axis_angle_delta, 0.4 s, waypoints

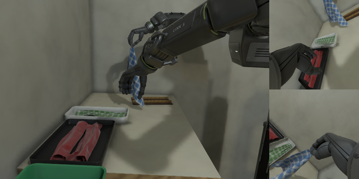R 591 -157 359, 31 15 -94, 85 40 34, 0, tips 14 39 102, 17 47 105, 3 47 105, -11 43 102, -23 44 92. L 462 248 202, 12 -7 -99, -86 50 -14, 39, tips 13 -14 105, 18 -66 105, 4 -65 105, -10 -66 102, -23 -68 92. Base. Camera 284 870 373, 27 -93 -24, -96 -28 2

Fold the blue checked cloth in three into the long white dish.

right position: -0.1 0.2 0.0; rotation: -0.73 -0.62 0.27 0.1; thumb: 0.1 1.2 -0.6; index: 0.0 -1.0 -0.4; middle: 0.0 -0.4 -0.2; ring: 0.0 0.0 0.0; little: -0.1 0.1 0.0
left position: -0.1 0.2 0.0; rotation: -0.98 0.18 -0.09 0.1; gripper: 4.0; thumb: 0.0 0.0 0.0; index: 0.0 0.0 0.0; middle: 0.0 0.0 0.0; ring: 0.0 -0.1 0.0; little: 0.0 -0.1 0.0
base: 0.1 0.1 -0.1
